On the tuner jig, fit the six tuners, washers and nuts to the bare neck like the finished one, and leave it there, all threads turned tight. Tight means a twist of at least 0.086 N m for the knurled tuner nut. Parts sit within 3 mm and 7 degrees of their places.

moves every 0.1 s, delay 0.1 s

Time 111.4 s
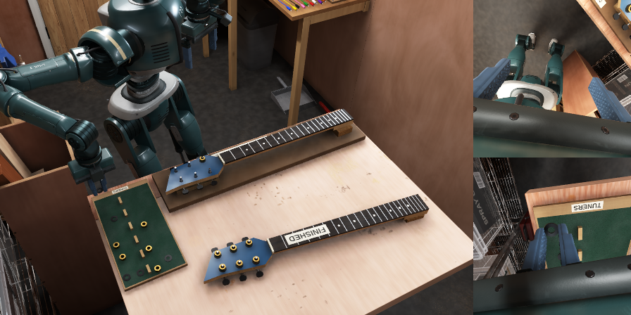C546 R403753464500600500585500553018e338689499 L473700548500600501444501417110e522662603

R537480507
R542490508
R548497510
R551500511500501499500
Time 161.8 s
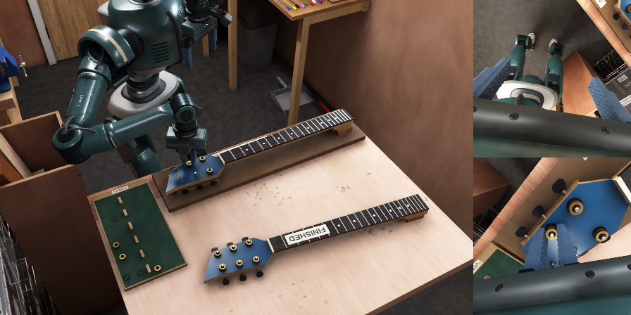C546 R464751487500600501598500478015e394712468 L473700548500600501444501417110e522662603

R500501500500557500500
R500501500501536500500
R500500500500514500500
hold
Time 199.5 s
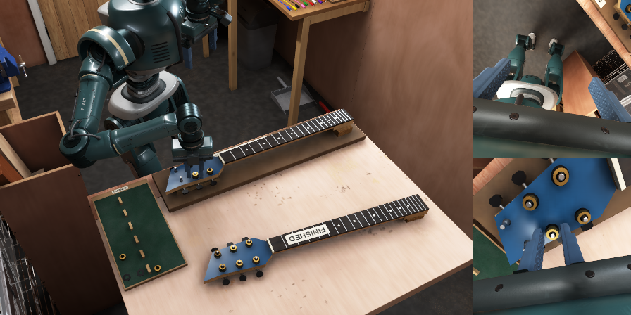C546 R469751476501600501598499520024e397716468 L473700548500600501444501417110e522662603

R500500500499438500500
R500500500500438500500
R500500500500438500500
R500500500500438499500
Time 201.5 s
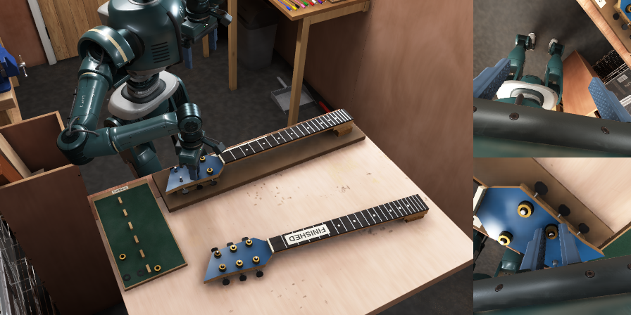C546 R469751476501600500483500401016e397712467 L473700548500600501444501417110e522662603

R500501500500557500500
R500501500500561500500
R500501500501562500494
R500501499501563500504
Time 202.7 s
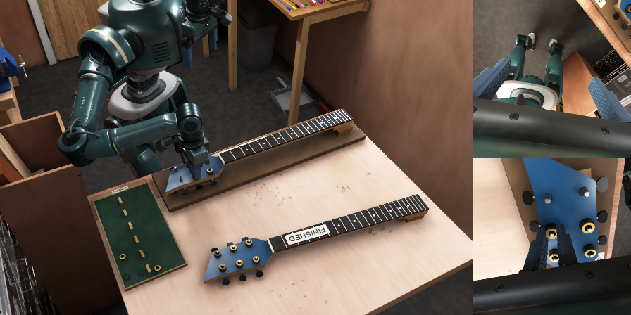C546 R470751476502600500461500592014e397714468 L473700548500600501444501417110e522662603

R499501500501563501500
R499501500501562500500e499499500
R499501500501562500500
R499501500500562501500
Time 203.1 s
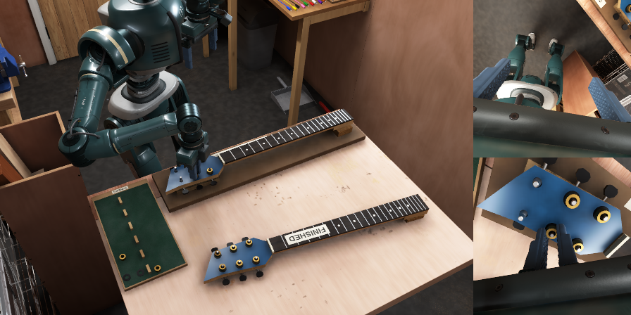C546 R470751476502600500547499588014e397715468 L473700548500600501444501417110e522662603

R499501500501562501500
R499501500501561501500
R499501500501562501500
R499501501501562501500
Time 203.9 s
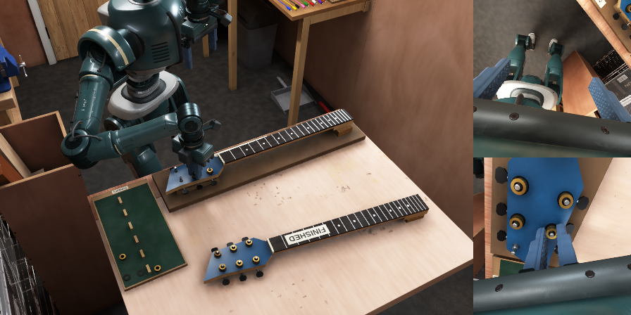C546 R469751476501600500576499435014e398717468 L473700548500600501444501417110e522662603

R500501500501537500500
hold
R500501500500502500500
hold
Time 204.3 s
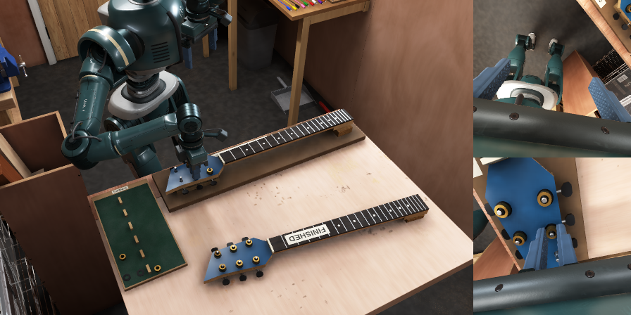C546 R469751476501600500541500409014e398718469 L473700548500600501444501417110e522662603

hold
R500501500500475500510
R500501500500450500500
R500501500500439500500
R500499500500438499500
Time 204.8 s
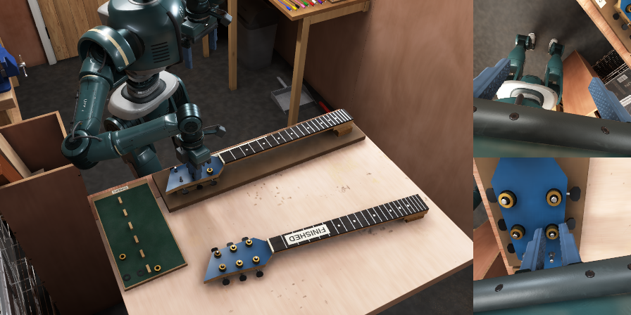C546 R469751476500600500569500427024e398718469 L473700548500600501444501417110e522662603

R500499500500438499500
R500500500499438499500
R500500500499438500500
R500500500499439500500e499495499
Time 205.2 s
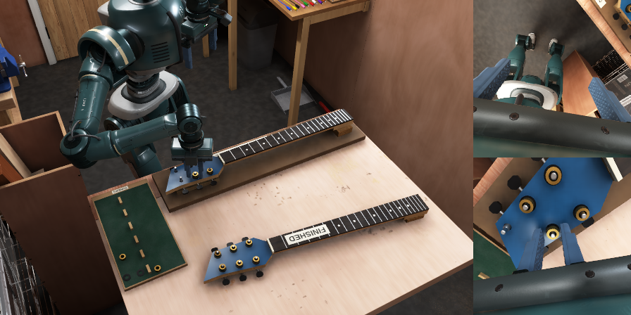C546 R469751476501600501600499508024e397716468 L473700548500600501444501417110e522662603

R501500500500438500500
R500500500500438500500
R500500500500438500500
R500500500500439499500
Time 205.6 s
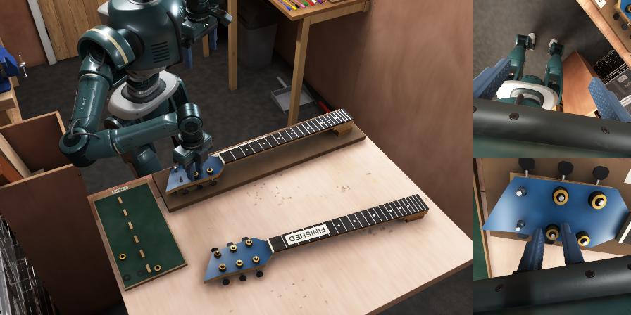C546 R469751476500600500556499583024e397715468 L473700548500600501444501417110e522662603

R500500500500438499500
R500500500500438500500
R500500500499439500500
R500500500500439500500
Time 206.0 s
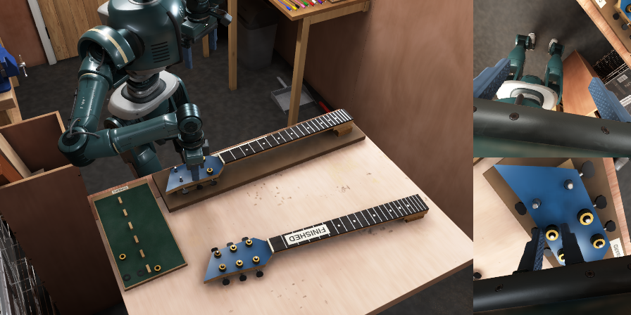C546 R469751476501600501471500596024e397714468 L473700548500600501444501417110e522662603

R500500500500438499500
R500500500500438499500
R500500500499438500500
R500499500499438500500
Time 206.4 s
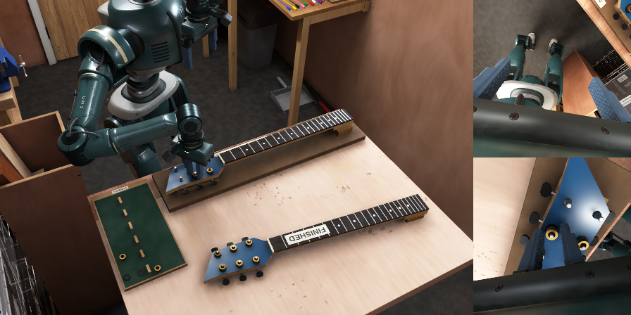C546 R469751476501600501407501538024e397713468 L473700548500600501444501417110e522662603

R500500500500439500500
R500500500500438500500
R500500500500438500500
R500500500500438500500
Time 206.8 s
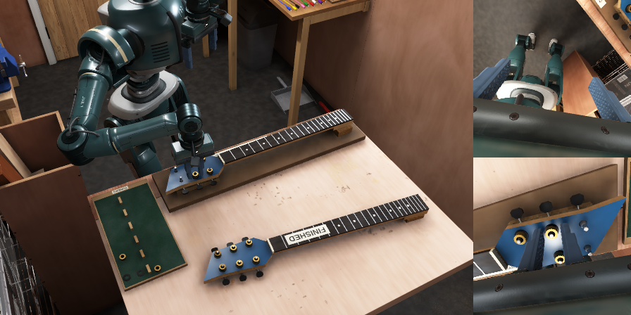C546 R469751476501600500413501452024e397713468 L473700548500600501444501417110e522662603

R500500499500439500500
R500500500499446500485
R500500500500488500500
R500500500500533500500
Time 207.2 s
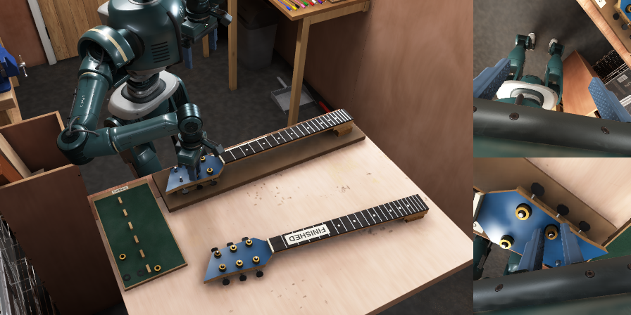C546 R469751476501600500479500402024e397712467 L473700548500600501444501417110e522662603

R500500500500557500500e500499500
R500500500500561500500
R500500499500561500494
R500500499500562500504
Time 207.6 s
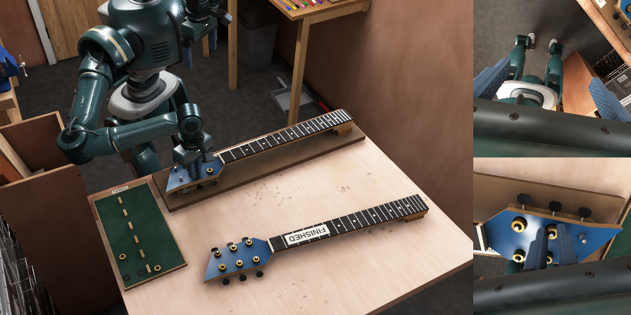C546 R469751477501600500425501434014e397712467 L473700548500600501444501417110e522662603

R500500499500562500500
R500500499500562500500
R500500499500562500500
R499500499500562500500
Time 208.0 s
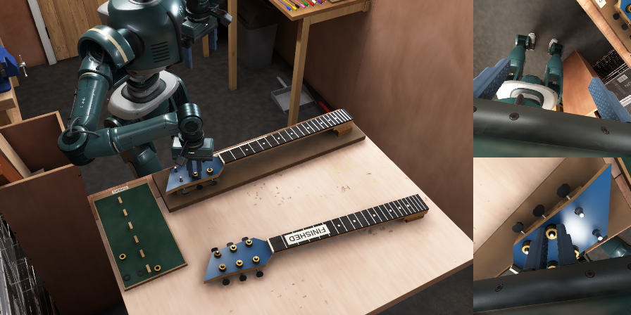C546 R470751477501600500401501516014e397713468 L473700548500600501444501417110e522662603

R499500499500562500500e500500500
R499500500500562500500
R499500500501562500500
R499501500501562500500
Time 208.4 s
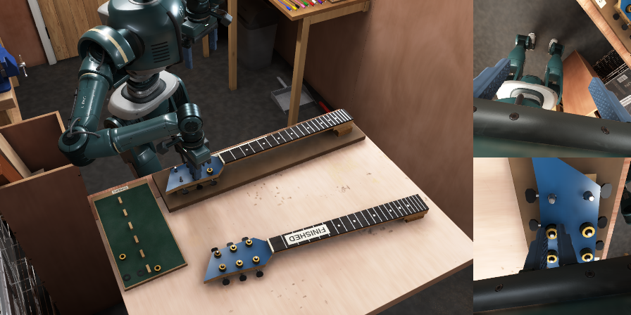C546 R470751476501600500451500587014e397714468 L473700548500600501444501417110e522662603

R499501500501562501500
R499501500500562501500
R499501500500562501500
R499501500501562501500e500500500
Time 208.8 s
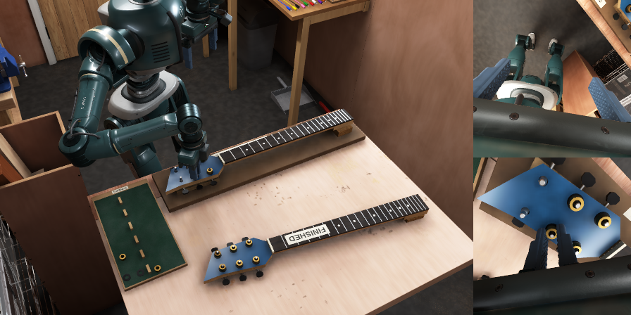C546 R470751476501600500537499593014e397715468 L473700548500600501444500417110e522662603

R499501500501561501500
R499501501501561501500
R499501501500562501500
R499501501500562500500
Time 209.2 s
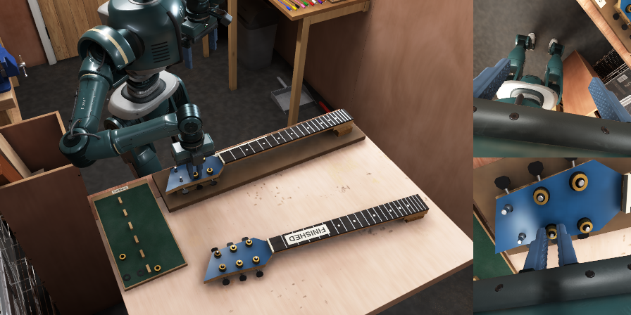C546 R470751476501600501596499529014e397716468 L473700548500600501444501417110e522662603

R500501501501562500500
R500501500501562500500
R500501500501561501500
R500501500501557501500
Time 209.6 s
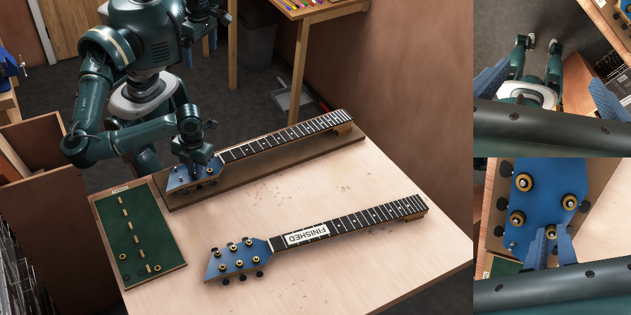C546 R469751476501600500583499444014e397717468 L473700548500600501444501417110e522662603

R500501500500537500500
R500501500500515500500
hold
hold
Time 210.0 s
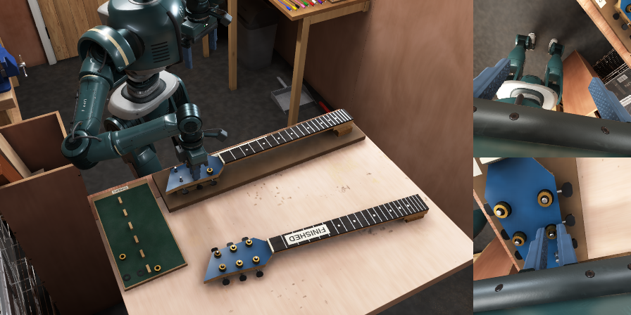C546 R469751476501600500541500409014e398718469 L473700548500600501444501417110e522662603

R500501500500476500510
R500500500500452500500
R500500500500440500500
R500499500500440499500
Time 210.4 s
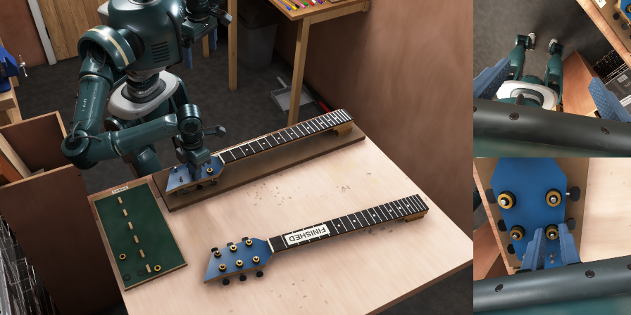C546 R469752476500600501568500427024e398718469 L473700548500600501444501417110e522662603

R500500500499441499500
R500500500499440499500
R500500500500440500500
R500500500500440500500
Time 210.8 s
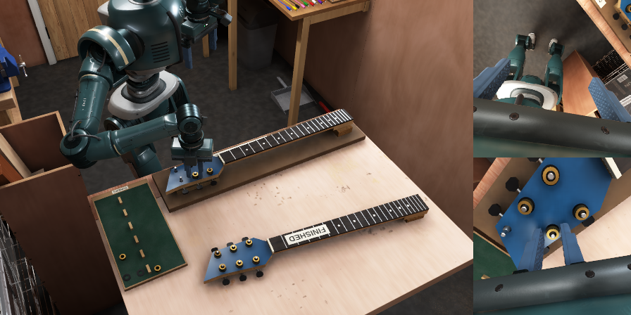C546 R469751476501600500600499504024e397717468 L473700548500600501444501417110e522662603

R500500500500440499500
R500499500500440499500
R500499500499440500500
R500500500499441500500
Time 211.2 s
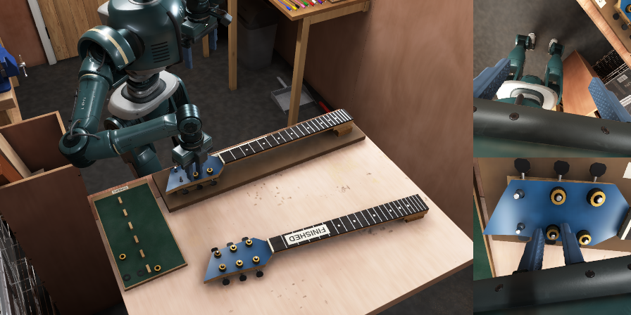C546 R469751476501600501562499579024e397715468 L473700548500600501444501417110e522662603

R500500500500441500500
R500500500500440500500
R500500500500440499500
R500500500500440499500
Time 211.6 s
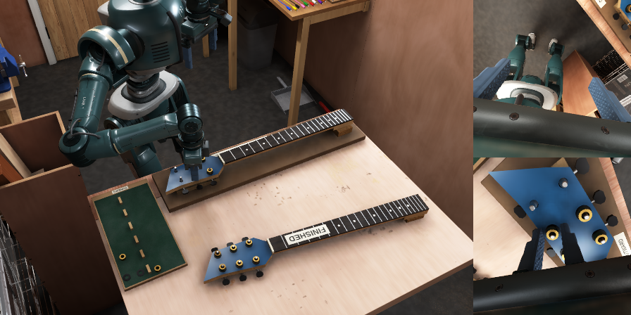C546 R469751476500600501481500598024e397715468 L473700548500600501444501417110e522662603

R500500500500441500500
R500500500500440500500
R500500500500440500500e500495499
R500500500500448499485
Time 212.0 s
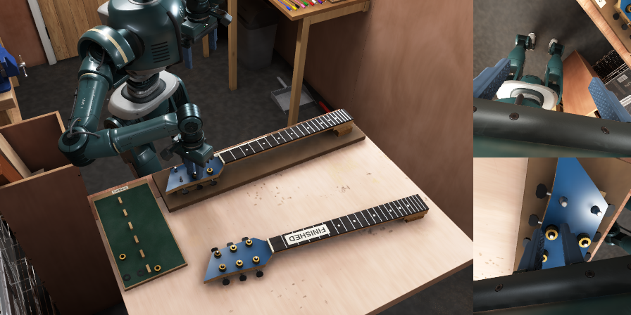C546 R469751476500600501413500549024e397714468 L473700548500600501444501417110e522662603

R500500500500486499500
R500500500500529500500
R500500500500551501500
R500500500500556501500
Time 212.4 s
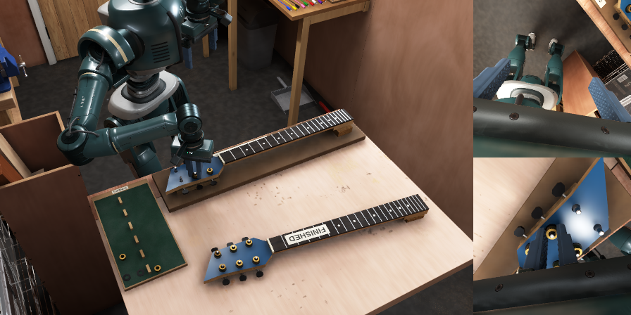C546 R470751476501600501404501528014e397713468 L473700548500600501444501417110e522662603

R499500500500556500494
R499500500500556500504
R499500500501556500500
R500500500501556501500
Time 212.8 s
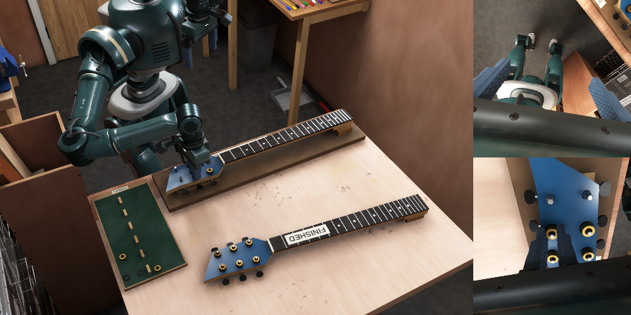C546 R470751476501600500453500589014e397714468 L473700548500600501444501417110e522662603

R500500500501556501500
R500500500500556501500e501500500
R499500500500556500500
R499500500500554500500
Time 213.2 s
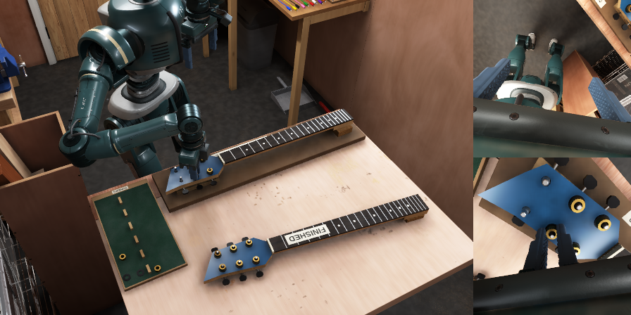C546 R470751476501600501532499595014e397715468 L473700548500600501444501417110e522662603

R499500500501547500500
R500500500501538501500
R500500500500534501500
R500500500500531500500
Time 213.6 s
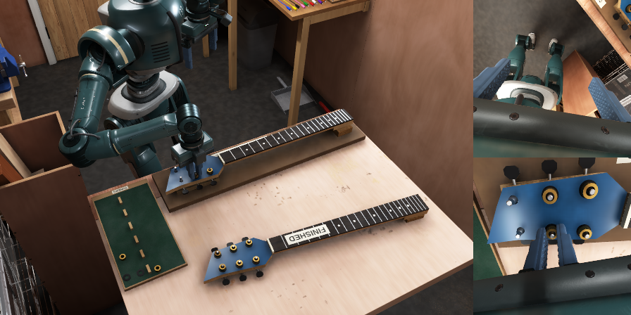C546 R470751476501600501584499554014e397715468 L473700548500600501444501417110e522662603

R499500500500524500500
R500500500500499500500
hold
hold
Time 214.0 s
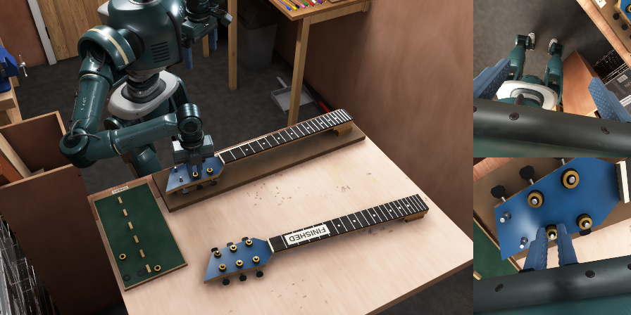C546 R470751476501600500596499529014e397716468 L473700548500600501444501417110e522662603

hold
hold
R500500500500504500500
R500500500500509500500
R500500500500510500500
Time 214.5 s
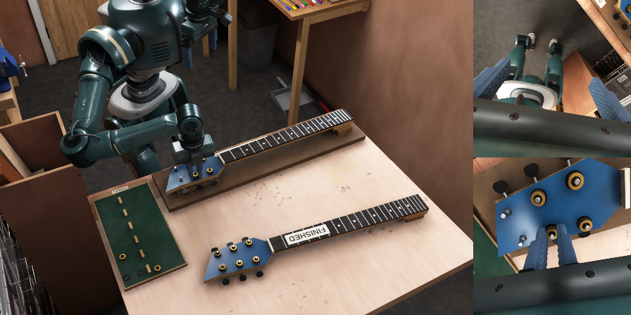C546 R470751476501600500595499532014e397716468 L473700548500600501444501417110e522662603

R500500500500509500500
R500500500500507500500
R500500500500505500500
R500500500500503500500
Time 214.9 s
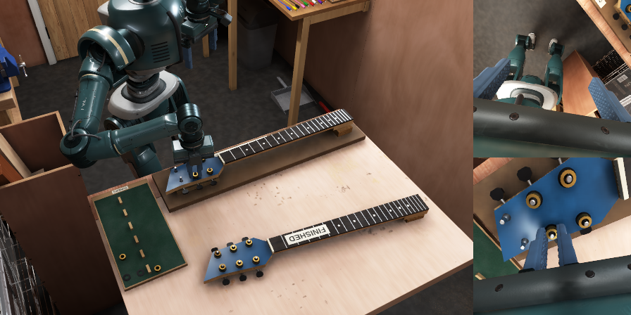C546 R470751476501600500598499520014e397716468 L473700548500600501444501417110e522662603

hold
hold
R500500500500500500510
hold
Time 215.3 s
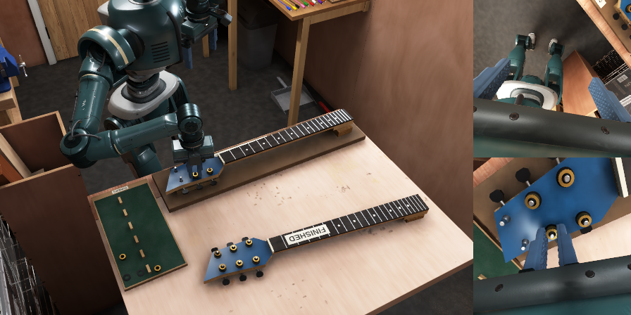C546 R470751476501600500598499518014e397716468 L473700548500600501444501417110e522662603

hold
hold
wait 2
R500493499
R499487496e499491498
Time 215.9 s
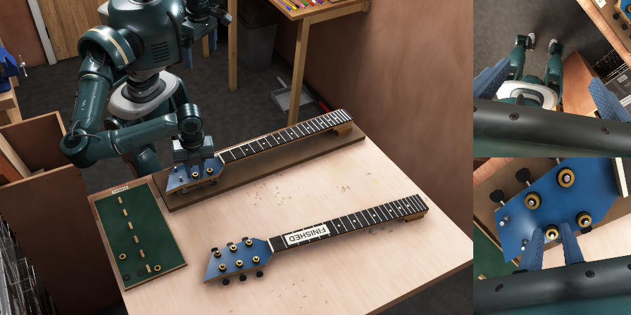C546 R470751476501600500598499518024e397716468 L473700548500600501444501417110e522662603

R496485490500499500500e495485497
R492488483500496500508e491486498
R488493475500489500500
R486497468500482500500
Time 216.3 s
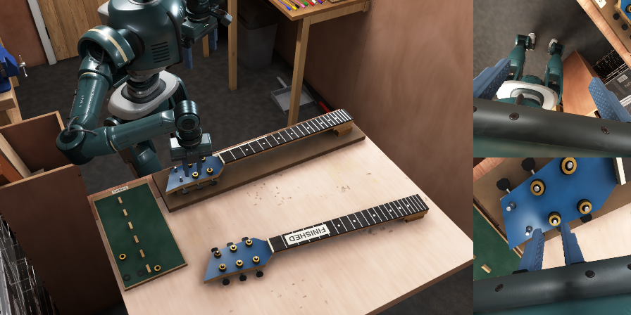C546 R468746473501600500598499520028e396712467 L473700548500600501444501417110e522662603

R483500460500473500500
R480501454500466500500
R478501451499463500500
R478501450499462500500
